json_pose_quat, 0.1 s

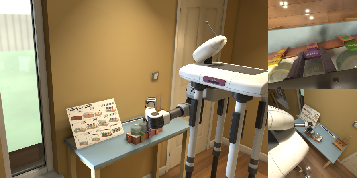R 535 130 88, 0 0 -100, -14 99 0, 35. Base. Camera -710 1349 900, 74 -62 -28, -64 -77 3
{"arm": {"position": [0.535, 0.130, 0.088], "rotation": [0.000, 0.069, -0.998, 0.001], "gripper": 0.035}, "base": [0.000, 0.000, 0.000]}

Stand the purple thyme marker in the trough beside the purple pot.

{"arm": {"rotation": [0.001, 0.069, -0.998, 0.001], "gripper": 0.046}}
